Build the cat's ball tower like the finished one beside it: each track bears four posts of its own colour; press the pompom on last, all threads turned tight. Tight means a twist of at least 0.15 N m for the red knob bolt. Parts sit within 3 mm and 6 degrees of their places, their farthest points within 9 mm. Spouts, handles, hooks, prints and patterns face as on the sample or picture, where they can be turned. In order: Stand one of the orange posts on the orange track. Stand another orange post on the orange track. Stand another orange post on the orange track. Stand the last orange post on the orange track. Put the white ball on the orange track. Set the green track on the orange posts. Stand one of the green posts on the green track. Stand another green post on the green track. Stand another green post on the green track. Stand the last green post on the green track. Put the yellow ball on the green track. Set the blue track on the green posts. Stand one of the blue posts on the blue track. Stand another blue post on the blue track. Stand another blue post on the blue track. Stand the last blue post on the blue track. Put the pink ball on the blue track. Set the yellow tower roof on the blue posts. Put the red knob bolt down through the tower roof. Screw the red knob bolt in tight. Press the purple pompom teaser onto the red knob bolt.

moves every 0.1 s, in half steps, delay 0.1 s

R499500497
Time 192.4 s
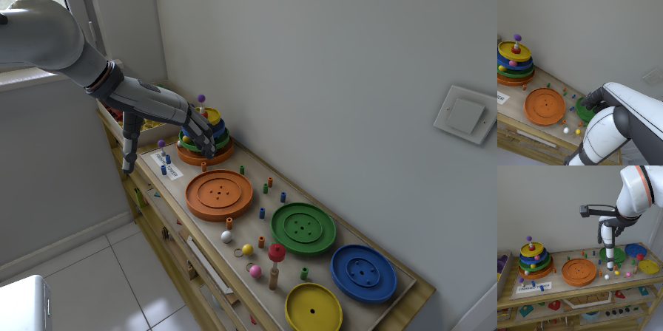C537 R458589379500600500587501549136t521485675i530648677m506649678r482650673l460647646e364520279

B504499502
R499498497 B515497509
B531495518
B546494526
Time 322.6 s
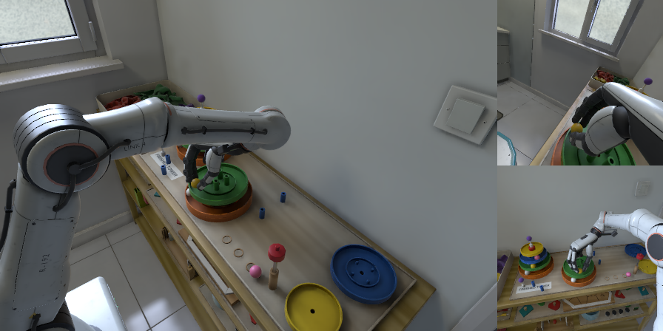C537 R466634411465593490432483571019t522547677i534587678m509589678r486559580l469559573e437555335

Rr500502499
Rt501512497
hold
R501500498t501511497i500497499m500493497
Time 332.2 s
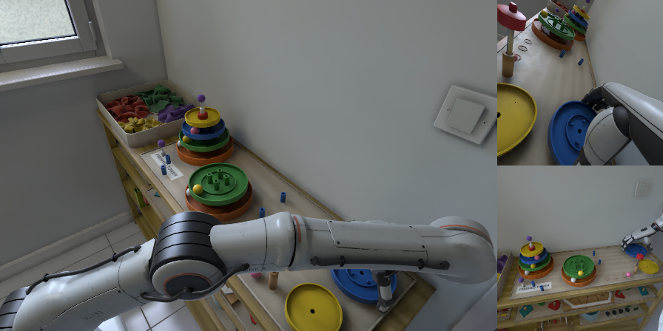C537 R570655352500600500477500597136t521477670i530655673m506657674r483658668l461650644e480585314

Rt500501502i500497502m500496503r500494503l499494504
Rt500501502m500497503r500494503l500495503
Rt500504503i500496503m500496503r500495502l500496502
Rt500505503i500496503m500494502r500495501
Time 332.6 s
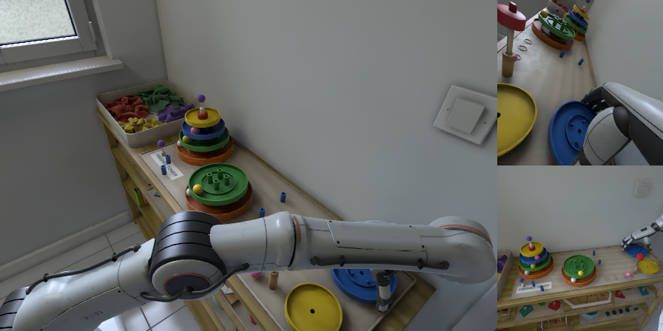C537 R570655352500600500477500597136t521478672i530653674m506653676r483652672l460643648e480585314

Rt500505503i500499500m500499500r500496500l500497501
Rt501509502i500494502m500497500l500504498
Rt501519504i499490503m500495500
Rt500528505i499485504m500491501l500504498
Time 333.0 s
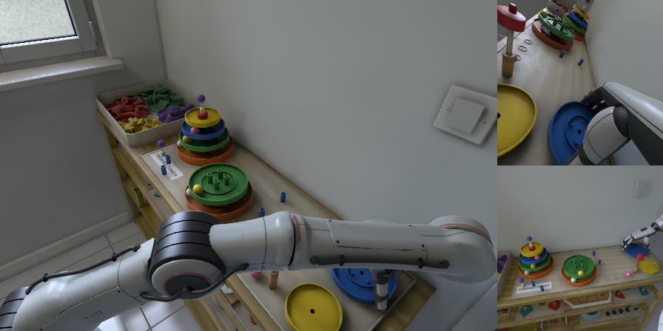C537 R570654352500600500477500597136t521478672i530652675m506651677r483647672l460642649e480585314

Ri499486504r500499500
Rt499526507r500495501
Rr500494501
Rr500496501
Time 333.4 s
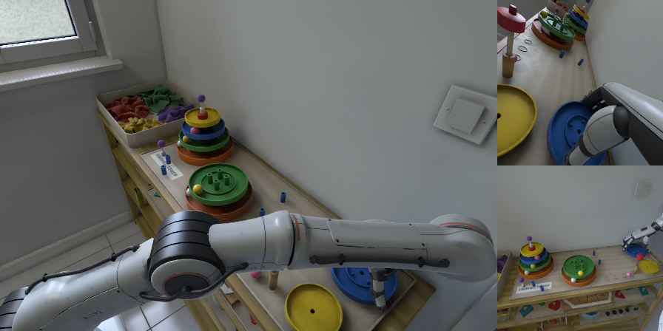C537 R570654352500600500477500597136t522481674i530651676m505651677r482646672l460644648e480585314

hold
hold
R494488503
R486470509
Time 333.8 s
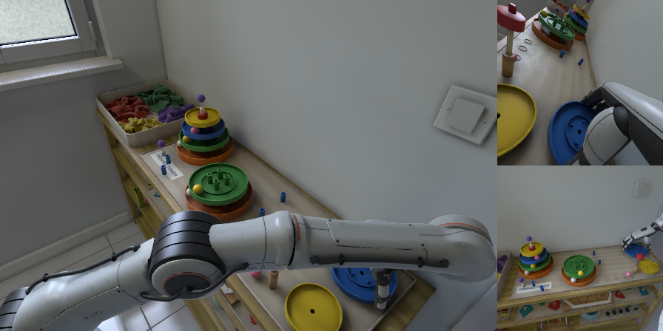C537 R570654352500600500477500597136t522482674i530651676m505651677r482646672l460644648e480585314

R467456523500504500500
R442454541500506500500
R422462556500506500500t498524504m501490501r501495501
R417470562500508500500
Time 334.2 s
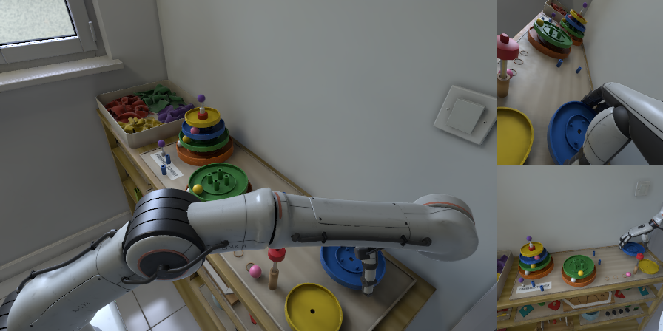C537 R559646360500600500480500598136t522483674i530652675m505652677r482646672l460644647e469571317

R414474563502508501500
R412474562502508501500
R415474561502508501500
R413474565502508501500t497523504m501490502
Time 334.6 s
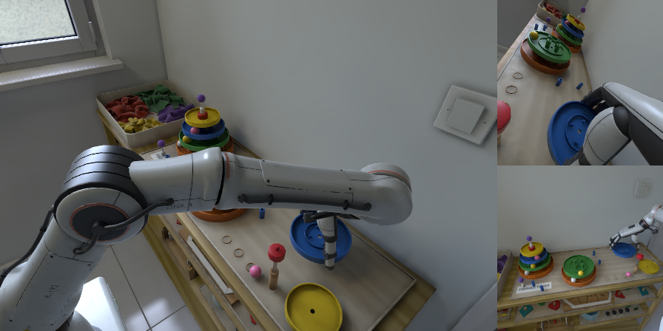C537 R543642372500600500486500599136t522483674i530652675m505652677r482646672l460644647e456561319

R415474561500508500500
R414474563502508501500
R414474563502506501500
R415476561502506501500
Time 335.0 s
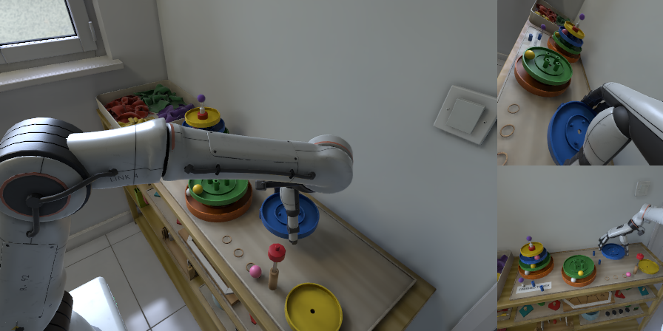C537 R523636387500600499493501600136t521483674i530652675m506652677r482646672l460644647e435550320

R415474561502508501500
R416474559502508501500
R416474559503508499500
R414474563503508499500
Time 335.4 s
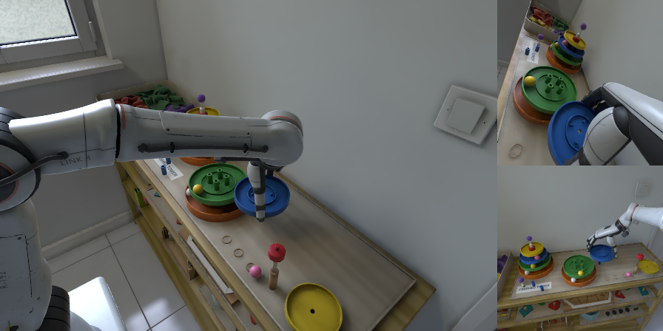C537 R505631401500600499500501600136t521483674i530652675m506652677r482646672l460644647e422547318

R414474563502508501500
R415474561502506501500
R418478560502506501500
R422486556502506501500
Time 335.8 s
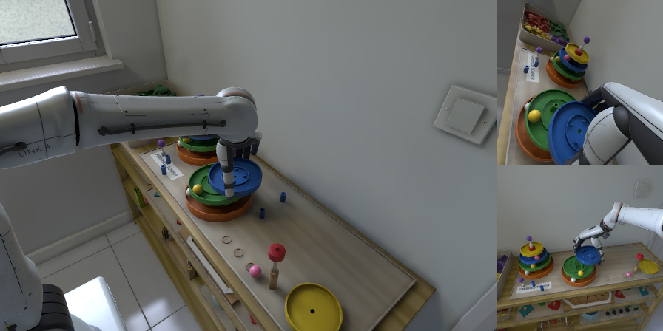C537 R487627415500600499505501600136t521483674i530652675m506652677r483646672l460644647e412545315

R437502546502506501500
R463520526t498522503i499485504r501494501
R484522509
hold
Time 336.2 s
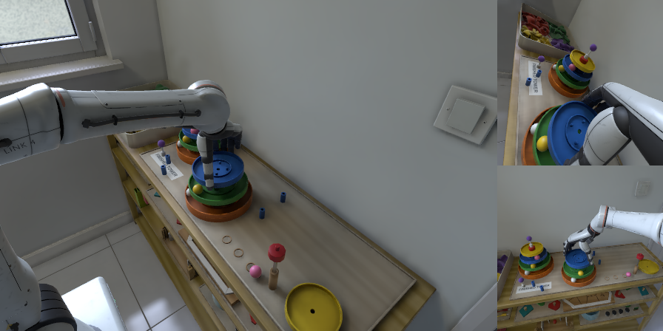C537 R477630422500600499508501600136t521484674i530652675m506652677r483647672l460644647e410545315

hold
R502498496
R501500498502502501500t497520503m501488502r501492502
Rt497521503i499483505
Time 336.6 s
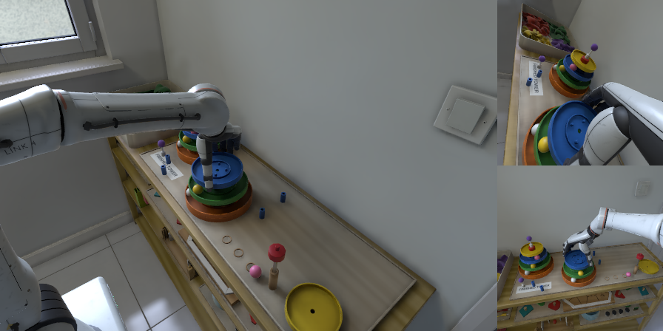C537 R477630422500600500509500600136t521484674i530653675m506653677r483647672l460644647e410545315

R500500500499502497500
R500502500496502495500
R498506499
R499510497
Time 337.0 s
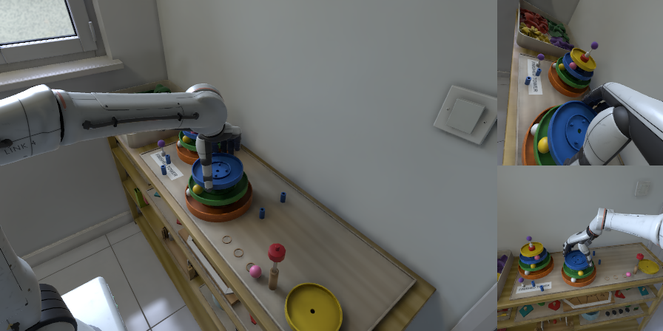C537 R477631422501600498510502599136t521484674i530653675m506653677r483647672l460644647e410545315

R499512497
R499512497
R499518497
R498520499
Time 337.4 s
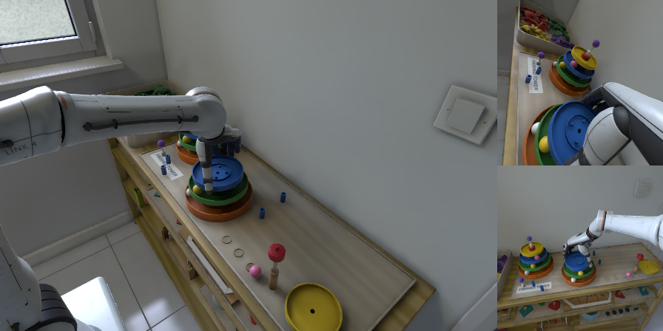C537 R477633422502600498510502599136t521484674i530653675m506653677r483647672l460644647e410545315

hold
hold
R499510497t498515503i499488504m500491501r501495501
R499504497t499504501i500496501m500497500r500499500
R499502497t500499500i500500499m500501500r500501500l500501500
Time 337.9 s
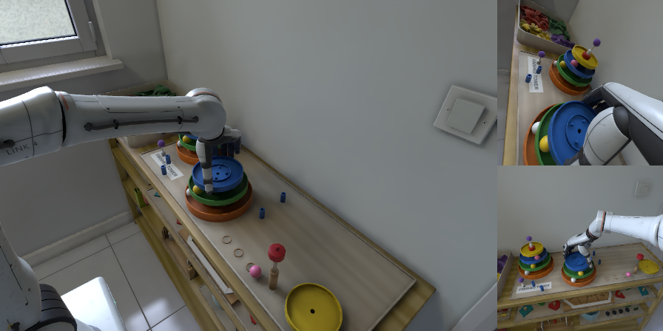C537 R477633422502600498510502599136t521483674i530653675m506652677r483647673l460644647e411545315

Rt500499500i500501499m500502499r500502500l500502499
R499500497i500503499m500502499r500502500l500502498
R500496500500500500500t500499500i500503499m500502498r500502500l500504497
R500482500t500496498i500505496m500505496r500506497l500506496
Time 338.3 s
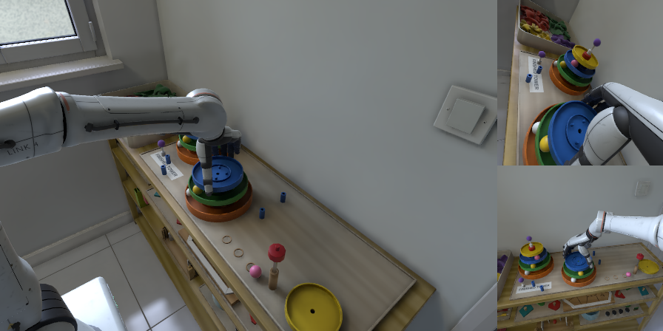C537 R477634422502600498510502599136t521480674i531655674m506654676r482649672l461645647e410545315

R499468497t500491495i500506495m500507495r500508495l499514491
R499454497t500495496i499504497m500503498r500507496l498512492
R499452497t500499499i499500501m500499501l499505496
R499470497i500497503r500501500l499502499
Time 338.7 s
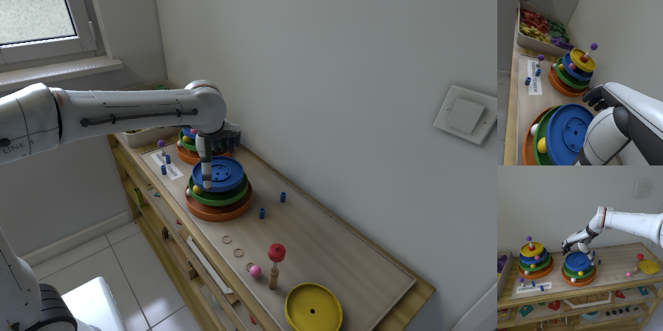C537 R477626422502600498510502599136t521474670i530661670m506660672r482658668l461653642e409545314

Rt500502501m500498501l499504497
Ri500498501l499504497
hold
hold
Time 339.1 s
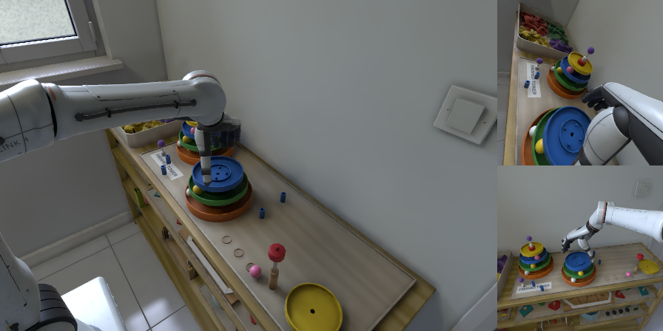C537 R477624422502600498510502599136t521476671i530657672m506658673r482658668l461652643e409545314

Rl499504497
R501498498
hold
R502500496
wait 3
Ri500499500
Rt500502501i501497502m501498501r500488502
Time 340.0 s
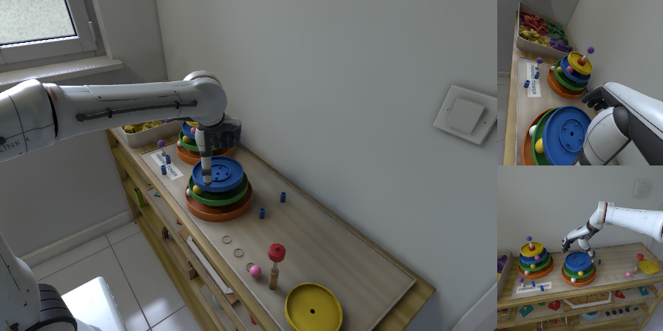C537 R477624422502600498510502599136t521476671i530657672m506658673r482658668l461651643e409545314

Rt500504503i502495503m502496502r500443497l501473510
Rt500507504i503493504m503494504r501413467l507424499
Rt501507503m502494504r503424432l509409461
Rr506463440l507444435
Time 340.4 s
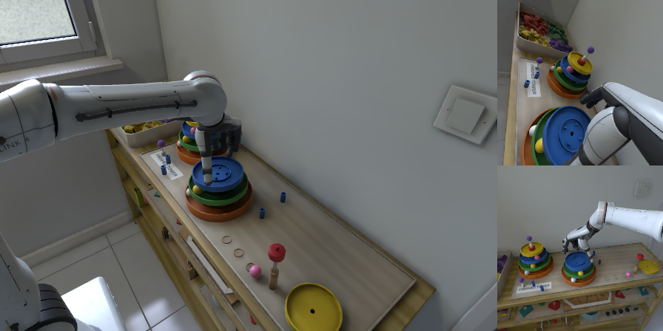C537 R477624422502600498510502599136t521481674i533651676m508653677r481576646l463589649e409545314

Rr502491469l503484452
Rr500499492l500500480
Rr500500493l501501493
R491492504t500511501i500494501m500494499
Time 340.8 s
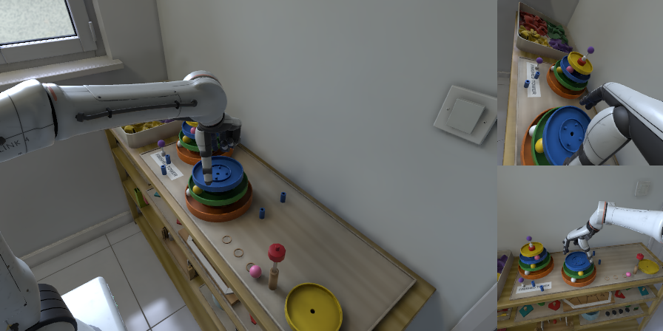C537 R477624422502600498510502599136t522485675i533649677m509650678r486557597l469555587e409545314

R476482512t500516501i500489501m500488499
R453484525t499515501i501487501m500488500
R429496539502500501500t499513500i501488500m500488501
R415506548t500514500i500489500m500487500
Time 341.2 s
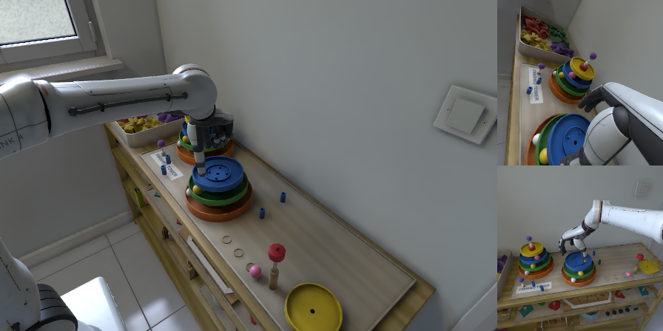C537 R468622427501600498510502599109t521504677i534633678m509635678r486557594l470556585e408545313

R409510551t500514500i500489500m500488500
R404514553504502502500t500513500i500489500m500488500
R403514555t500510500i500489500m500488500
R406518552t500509500i500489500m500488500
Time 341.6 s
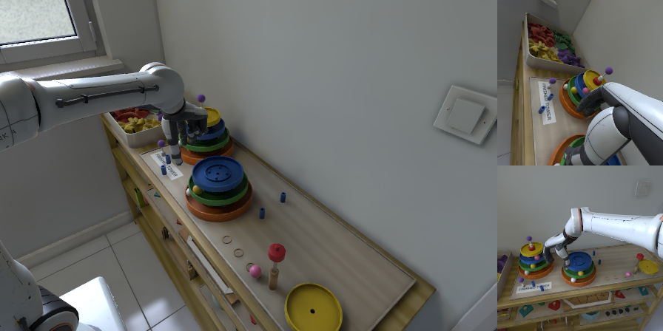C537 R448625439501600498511502599076t521521677i534618678m508618678r486557594l470556585e407545313

R409526551t500508500i500488500m500488500
R423544543504500502500t500508500i500488500m501488500
R443566531t500508500i500487500m501488500
R468576517t500509500i500487500m500488500
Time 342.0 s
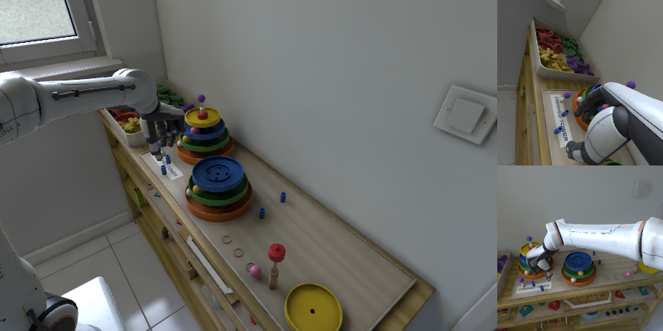C537 R432633448501600499511501599053t521530677i534604678m509604678r486557594l470556585e408545317

R489566503504500502500t500509500i500487500m500488500
R499544497t500510500i500494500m500489500
Rt500509500i500494500m500495500
R504502497t500504500m500497500
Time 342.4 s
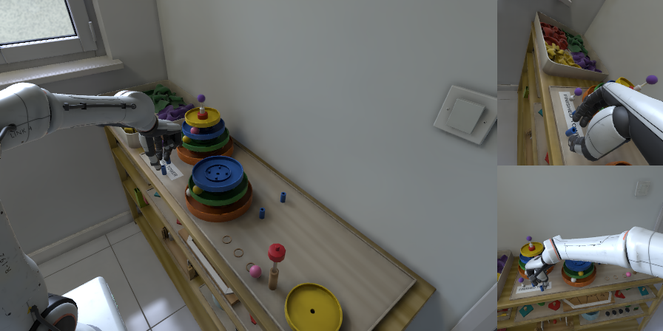C537 R429645450500600500511500599025t521543677i534590679m509588678r486557594l470556585e408546321

Rt500499500i500498500
Rt500504499i499496499m500497499r500501499l501500499
R500508500t500502500i500499500m500499500r500501500l501500500
R501522503
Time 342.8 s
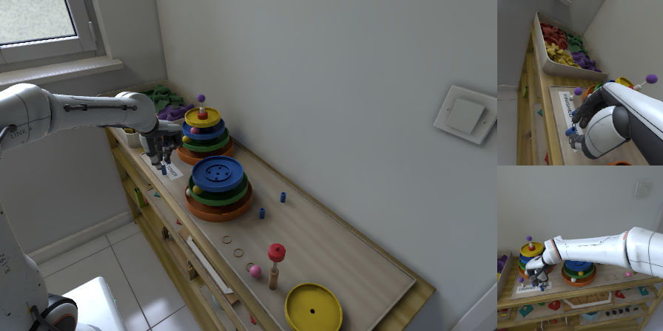C537 R429646450500600500511500599018t521546676i533586678m509586678r486557594l470556584e408546322

R501532503m500501500
R500530500
R501520498
hold
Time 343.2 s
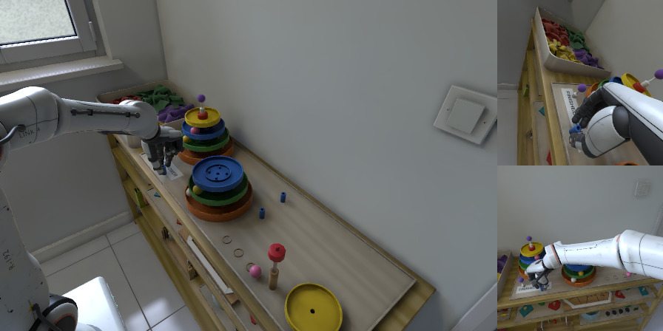C537 R429652451500600500511500599020t521545677i534587678m509587678r486557594l470556585e409546325

hold
R499498497
hold
Rt500506500i500494500m500495500
hold
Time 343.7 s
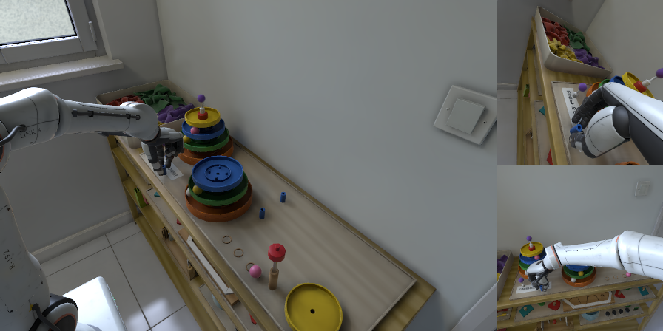C537 R429652451500600500511500599020t521545677i534587678m509587678r486557594l470556585e409546325

Rt500506500i500493499m500495500
Rt500505500i500493499m500495500
Rt500500499i500494500m499500500
Rt500505498i499499499m500499499r500500499
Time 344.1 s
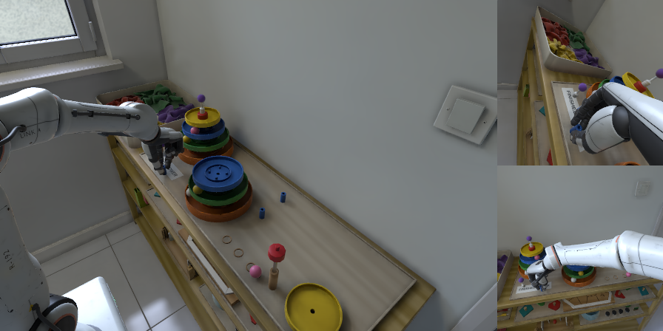C537 R429652451500600500511500599007t521551677i534579678m509581678r486557594l470556585e409546324

Rt501512496i498497498m500496498r500500496l500500497
Rt502514496i499497498m500495498l500500496
Ri499495498m499494498r500500496l501500496
Ri499494498r500500496l501501496
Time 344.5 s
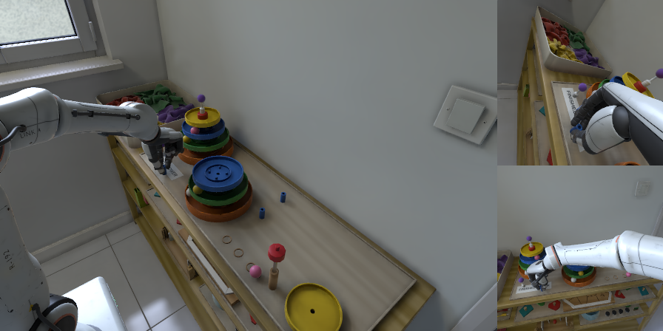C537 R429652451500600500511500599005t521554676i534579678m509582678r486557590l470556581e409546324

Rm500494497r500500496
Rr500501496l500501497
Rr499501496l500501497
R501486498t501512496i498494497r499501496l500501497
